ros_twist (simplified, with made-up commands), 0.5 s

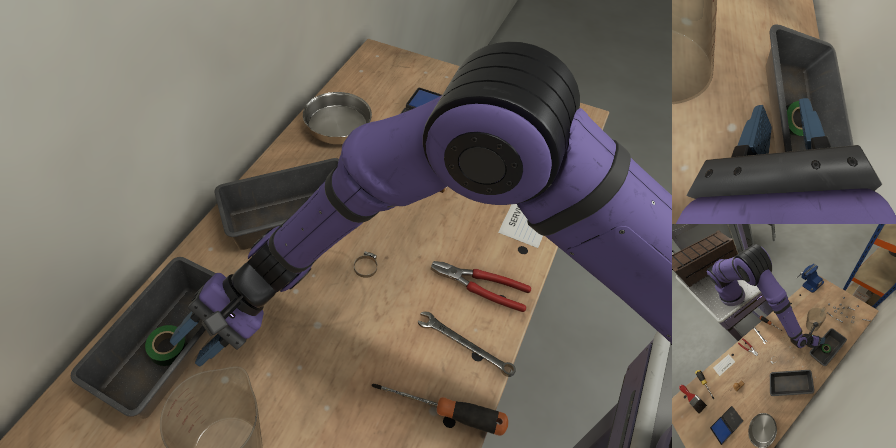R 951 96 76, 42 72 -55, 80 0 60, 38. Camera 573 325 827, 31 -55 -78, -87 -49 -1

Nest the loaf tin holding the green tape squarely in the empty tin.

twist: {linear: {x: 0.003, y: 0.000, z: -0.005}, angular: {x: 0.00, y: 0.00, z: 0.00}}
gripper: {position: 0.000}
